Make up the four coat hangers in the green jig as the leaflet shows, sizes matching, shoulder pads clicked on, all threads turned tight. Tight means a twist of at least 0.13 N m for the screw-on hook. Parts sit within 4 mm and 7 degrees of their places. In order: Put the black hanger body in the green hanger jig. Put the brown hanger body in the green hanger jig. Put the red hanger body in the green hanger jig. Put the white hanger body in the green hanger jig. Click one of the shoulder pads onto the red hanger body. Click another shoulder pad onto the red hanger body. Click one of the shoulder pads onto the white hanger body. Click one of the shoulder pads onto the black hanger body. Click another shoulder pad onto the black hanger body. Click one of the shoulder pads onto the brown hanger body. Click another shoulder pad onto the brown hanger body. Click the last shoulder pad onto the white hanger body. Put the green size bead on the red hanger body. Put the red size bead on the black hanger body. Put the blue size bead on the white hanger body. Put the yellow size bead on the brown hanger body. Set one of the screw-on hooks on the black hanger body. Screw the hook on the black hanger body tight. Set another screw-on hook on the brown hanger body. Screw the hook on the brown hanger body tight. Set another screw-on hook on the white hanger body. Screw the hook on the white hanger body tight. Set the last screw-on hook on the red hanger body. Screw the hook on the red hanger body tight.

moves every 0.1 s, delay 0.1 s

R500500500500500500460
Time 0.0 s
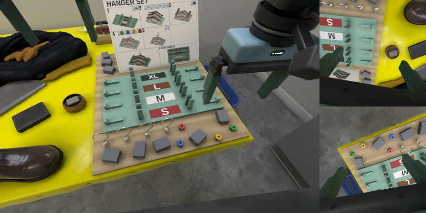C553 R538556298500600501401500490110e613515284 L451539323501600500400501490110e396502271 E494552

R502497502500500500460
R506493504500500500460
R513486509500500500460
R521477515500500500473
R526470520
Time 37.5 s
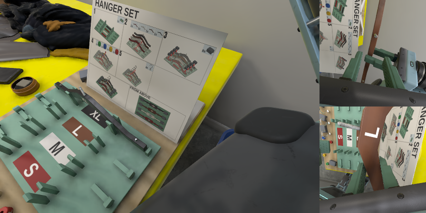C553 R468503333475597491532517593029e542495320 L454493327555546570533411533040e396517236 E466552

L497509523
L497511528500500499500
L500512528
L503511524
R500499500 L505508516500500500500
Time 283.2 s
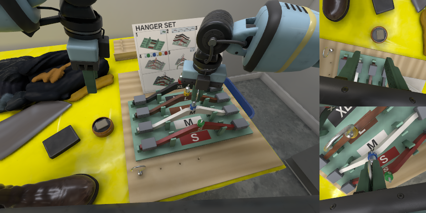C553 R529590327500600500595500470004e598534294 L457565319479598495478500598049e399514286 E498552

R500501500500558500500
R500501500500557500500e499496500
R500501500500558500500
R500501500500554500500
R500501500500534500500
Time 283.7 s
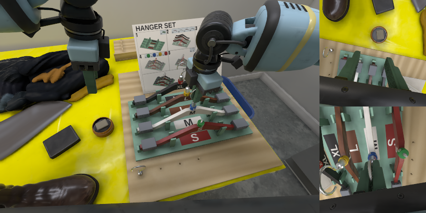C553 R529590327500600500509500400004e598532294 L457566319479598495478500598049e399514286 E498552

hold
hold
hold
R500501500500499500540
R500501500499497500540
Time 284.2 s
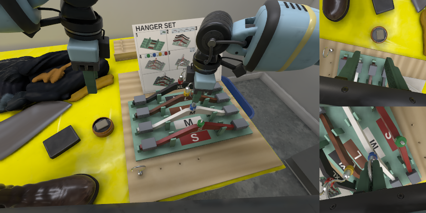C553 R529590327500600500489500401006e598532294 L457566319479598495478500598049e399514286 E498552

R500500500499494500540
R500499501500490500537
R500499500501481500500
R500500500500471500500e500500500
R500500500500459501500
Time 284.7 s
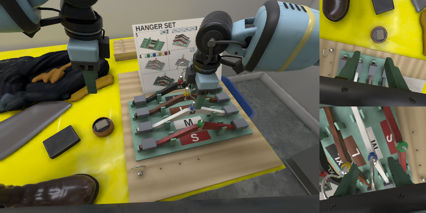C553 R529590327500600500512500401057e598533294 L457566319479598495478500598049e399514286 E498552

R500500500500451501500
R500500500500448500500
R500500500500447500500e500500500
R500500500499446500500
R500500500499446500500
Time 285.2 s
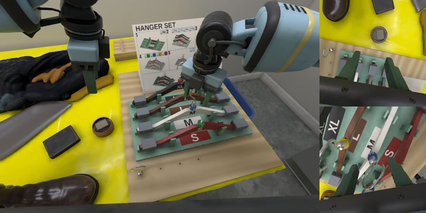C553 R529590327500600500586500449057e598534294 L457566319479598495478500598049e399514286 E498552

R500501500500446500500
R500500500500447501500
R500500500500447501500e500500500
R500500500500447501460
R500500500500446500460
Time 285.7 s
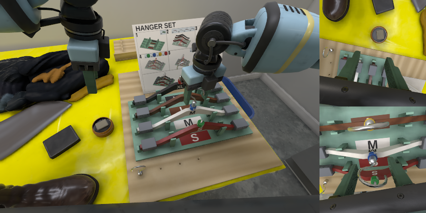C553 R529590327500600500585500553049e598535294 L457566319479598495478500598049e399514286 E498552

R500500500500450500460
R500500500500470500465
R500500500500494500500
R500500500500513500500
R500500500500525500500
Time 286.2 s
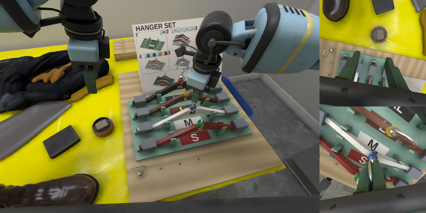C553 R529590327500600500559500581004e598536294 L457566319479598495478500598049e399514286 E498552

R500500500500537500500e499495500
R500500500500547500500
R500500500500552500500
R500500500500553499500
R500500500500552499500
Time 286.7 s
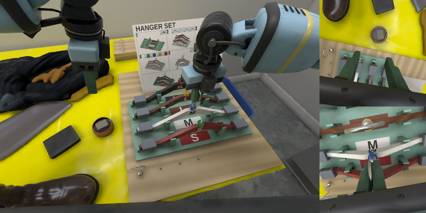C553 R529590328500600500598500519004e598535294 L457566319479598495478500598049e399514286 E498552

R500500500500552499500e499494500
R500500500500553499500
R500500500500553499500
R500500500500552499500
R500500500500551499500
